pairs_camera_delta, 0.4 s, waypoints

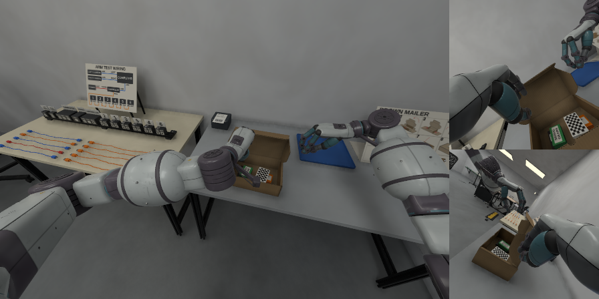R 342 0 682, -46 59 67, -86 -49 -16, 0, tips 19 48 153, 31 61 154, 6 63 154. L 80 -3 623, 19 23 95, -31 94 -16, 35, tips 21 -32 153, 29 -88 154, 6 -87 154. Base. Camera 654, 0 -75 -66

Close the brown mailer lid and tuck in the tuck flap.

R: position x=-1 y=+0 z=+0 rotation rx=+0.0 ry=+0.0 rz=-0.1 thumb thumb_x=+1 thumb_y=+3 thumb_z=+0 index index_x=+0 index_y=+4 index_z=+0 | L: position x=-52 y=-20 z=+18 rotation rx=-8.9 ry=+7.1 rz=+14.0 grip=-4 thumb thumb_x=+0 thumb_y=-5 thumb_z=+0 index index_x=+0 index_y=-1 index_z=+0 middle middle_x=+0 middle_y=+1 middle_z=+0 | base forward=+0 left=+0 turn_left=+0.0
